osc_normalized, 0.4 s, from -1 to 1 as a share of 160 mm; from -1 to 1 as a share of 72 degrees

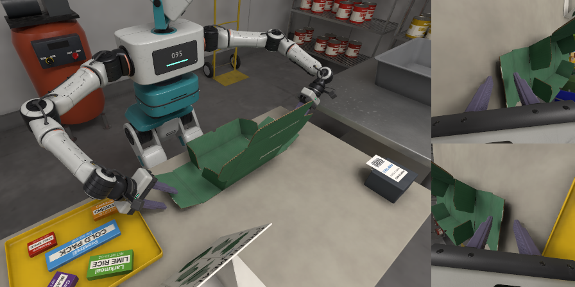R 500 -299 45, 1 65 -76, -1 -76 -65, 52. L 512 340 45, -1 -66 -76, -1 -76 66, 52. Base. Camera 999 -524 734, -58 49 -65, 64 76 1

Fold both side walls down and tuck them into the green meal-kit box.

[0.029, 0.057, -0.029, 0.132, -0.023, -0.018, 0.33, 0.025, -0.013, -0.028, -0.134, -0.019, 0.019, 0.33, 0.000, 0.000, 0.000]
